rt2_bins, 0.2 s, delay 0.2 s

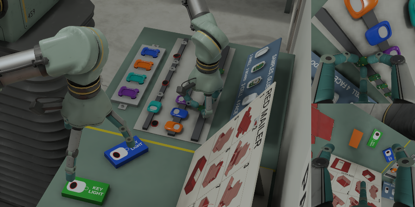R 464 -411 220, 0 0 -100, 0 100 0, 142, tips 0 -82 147, 71 41 147, -71 41 147. L 588 20 2, 0 0 -100, -100 0 0, 25, tips 0 19 132, 19 -9 133, -19 -10 133. Camera 821 -1009 946, -26 70 -66, 93 36 2

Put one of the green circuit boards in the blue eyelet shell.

0 128 128 128 128 128 128 0 128 128 128 128 128 128 128 128 128 128 128 131 128 128 128 237 128 128 128 128 128 128 128 128 128
